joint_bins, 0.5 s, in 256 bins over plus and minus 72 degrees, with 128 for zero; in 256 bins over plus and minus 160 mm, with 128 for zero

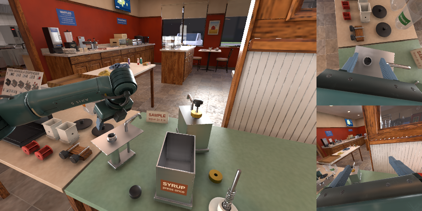R joints 41 68 40 129 -96 90 19, 337 -380 511, 98 20 -7, 20 -98 7, 110. L joints 95 43 -83 103 -116 115 111, 510 278 214, 28 49 -83, 87 -50 -1, 63. Torso joints 277. Base. Head 11 26. Camera 119 18 496, 88 17 -44, 19 -98 0

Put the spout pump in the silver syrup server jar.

128 127 128 128 128 128 128 255 131 128 122 126 132 126 131 139 129 128 128 128 128 128
